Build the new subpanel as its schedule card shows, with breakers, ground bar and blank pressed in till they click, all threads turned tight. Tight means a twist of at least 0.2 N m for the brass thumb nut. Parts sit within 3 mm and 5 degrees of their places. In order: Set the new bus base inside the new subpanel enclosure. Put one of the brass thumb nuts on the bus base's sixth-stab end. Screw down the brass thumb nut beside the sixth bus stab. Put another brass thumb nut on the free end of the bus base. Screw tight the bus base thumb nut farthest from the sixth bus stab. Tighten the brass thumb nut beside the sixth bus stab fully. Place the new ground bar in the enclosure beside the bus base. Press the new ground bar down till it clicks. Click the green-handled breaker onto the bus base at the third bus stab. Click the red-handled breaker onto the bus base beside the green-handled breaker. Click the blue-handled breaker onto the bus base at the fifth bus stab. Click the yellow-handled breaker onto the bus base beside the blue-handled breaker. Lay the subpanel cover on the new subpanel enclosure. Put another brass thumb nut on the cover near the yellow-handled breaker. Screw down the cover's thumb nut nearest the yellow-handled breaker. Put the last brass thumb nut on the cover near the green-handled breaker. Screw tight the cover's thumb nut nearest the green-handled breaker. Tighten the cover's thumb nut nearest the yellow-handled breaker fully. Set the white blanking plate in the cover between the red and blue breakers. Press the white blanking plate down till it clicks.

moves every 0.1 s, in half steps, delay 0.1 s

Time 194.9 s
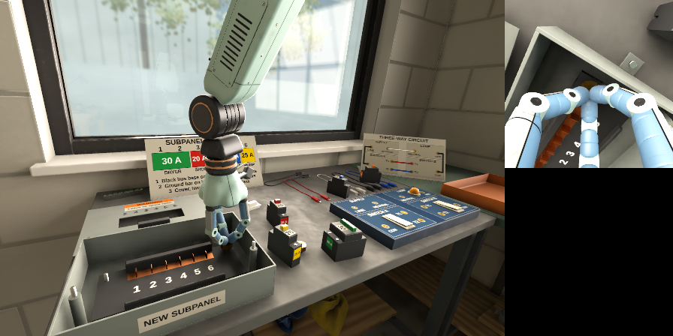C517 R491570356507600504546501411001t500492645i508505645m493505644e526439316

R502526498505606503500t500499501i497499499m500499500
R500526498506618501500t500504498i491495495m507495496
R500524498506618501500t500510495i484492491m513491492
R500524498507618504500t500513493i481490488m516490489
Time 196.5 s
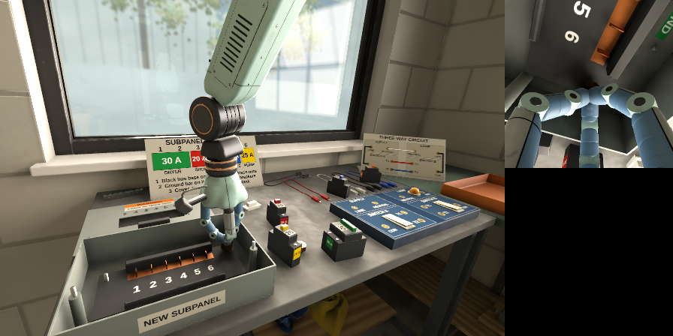C517 R491571355507600504477498597000t500494643i507503643m496504643e526440316

R502522502507618504500
R502522502510618502500
R503522503508620502500
R503522503508620502500
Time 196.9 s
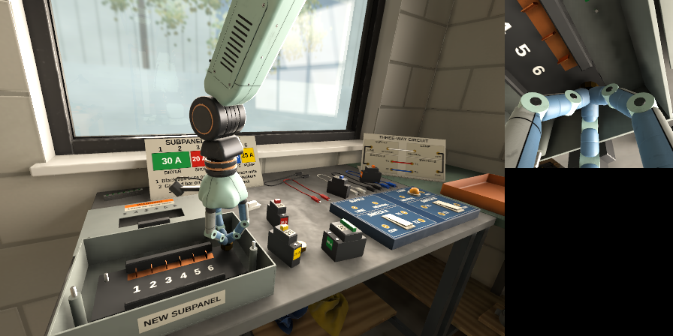C517 R490571355506600504559493580000t500494643i507503643m496504643e526440316

R503522503508620502500
R504522501508618502500
R504522501508618502500
R504522501508620502500
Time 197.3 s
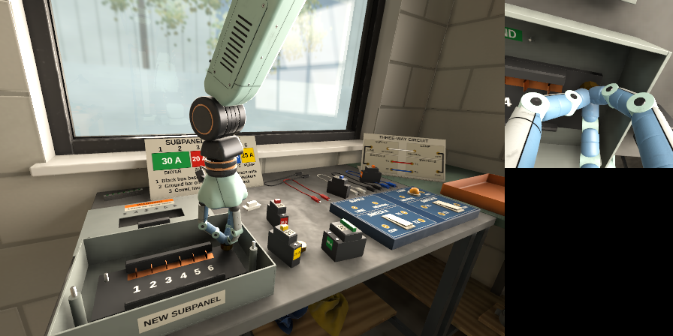C517 R490571355506600504600494506000t500495642i507503643m496504643e526440316

R504522501506594501500
R504522499502548500500
hold
hold
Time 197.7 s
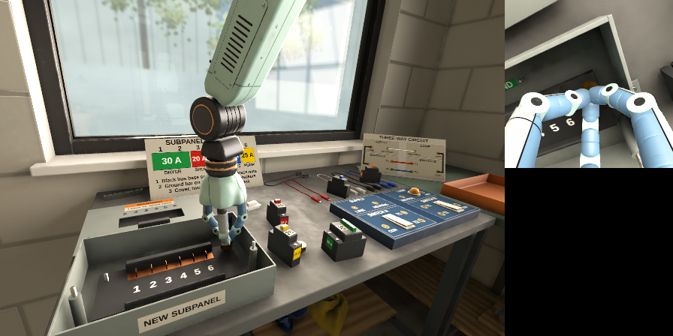C517 R490571355506600504589497454000t500495642i507503643m496504643e526440316

R504506499t500510495
R504492499498494498500t500506498i488494493m509493494
R502490500497454497500t500499501i497499499m500498500
R500492500495410497500t500494503i504503503m494502503
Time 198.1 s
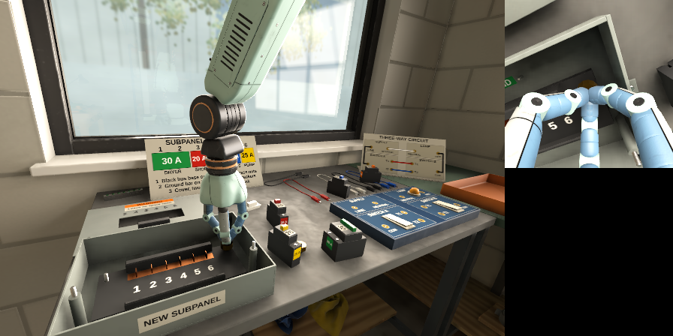C517 R491570355507600504592495461000t500493644i507503644m495504644e527439316

R500496500493390496500i504504503m494503503
R500500500491384496500i503503502
R500500500491382496500
R500500500493384496500
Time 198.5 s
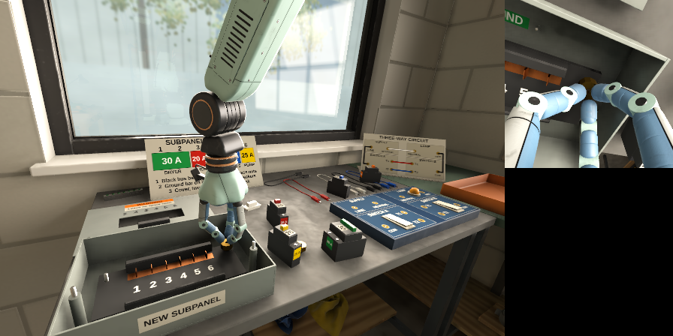C517 R491569355507600504591492541008t500488647i511506647m490506647e527439316

R500500500493386496500
R500502500491384496500
R500502500491384496500
R500500500493382496500
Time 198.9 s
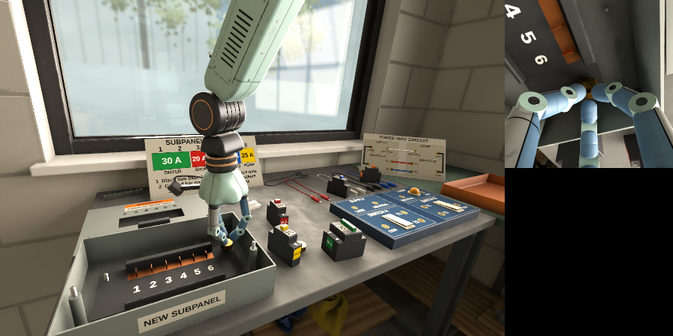C517 R491569355507600503527495596009t500487647i511506647m489506646e527439316

R500500500493384496500
R500502500491384496500
R500502500491386496500
R500500500493384496500
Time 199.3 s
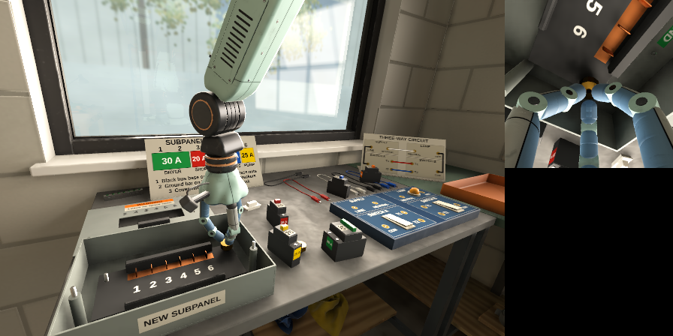C517 R491569355507600503444501583009t500487647i511506647m489506647e527439316

R500500498493382496500
R500500498493384496500t500501499i499499499m501499499
R500500500491384496500t500505498i495497497m505497497
R500500502491384494500t500501500i499500500m500499500
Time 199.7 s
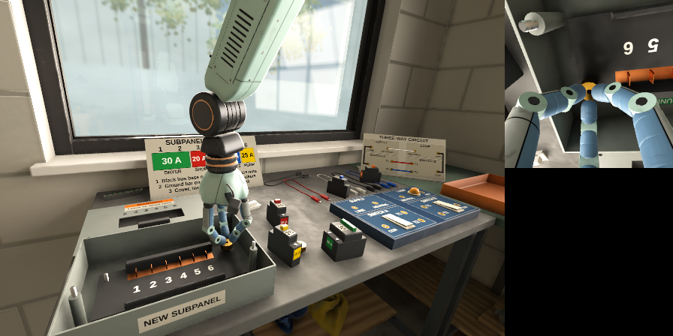C517 R491569355506600504401506510008t500488646i510506646m490506646e527439315

R500500500493382496500t500504498i494497497m505497497
R500502498493384496500t500508496i489494494m511494494
R500500500493384496500t500499501i502501501m499501501
R500500500491384496500t500497502
